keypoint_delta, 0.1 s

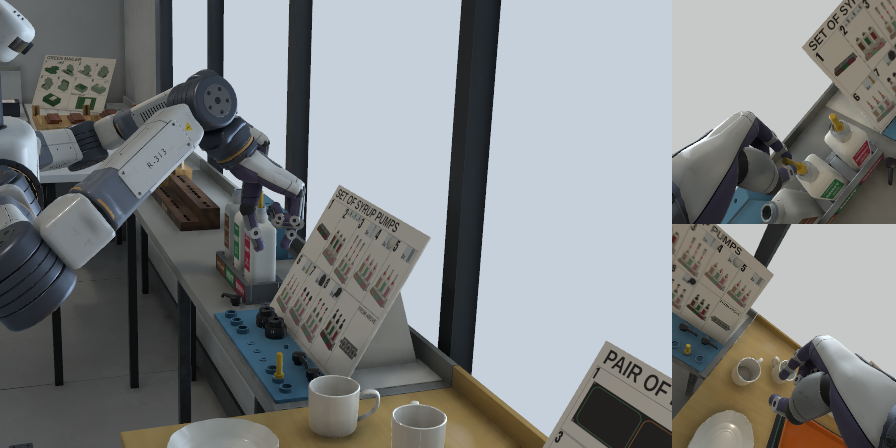R -77 346 1235, 0 100 1, 93 0 37, 11, tips 15 28 124, 15 65 125, 7 43 74, -10 40 66, -22 39 59. L -173 411 1974, 2 100 -4, -100 2 -2, 0, tips 16 -36 124, 16 -56 126, 6 -45 63, -10 -43 56, -22 -42 51. Base. Camera 659, 1 25 97, 100 -4 0

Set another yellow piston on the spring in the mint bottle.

R500500500495500498504500501t500499500i500500500m500500500l500500500 L500503500498500500498500500t501489497i502511496m500500500r500501500l501500500 B500500500
